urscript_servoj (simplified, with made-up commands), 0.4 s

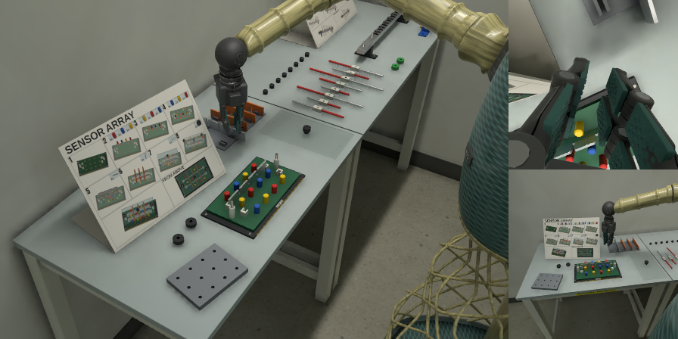R joints 103 45 66 95 99 74 -66, 799 -248 131, 0 1 -100, -92 -39 -1, 21. Torso joints 710. Camera 549 1049 1058, 11 -76 -64, -99 -15 1
servoj([1.8049, 0.7832, 1.1487, 1.6595, 1.7196, 1.2970, -1.1551])
rq_move(207)
set_torso([0.710])

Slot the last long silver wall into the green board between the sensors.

servoj([1.7858, 0.8164, 1.1603, 1.5538, 1.7306, 1.3203, -1.5856])
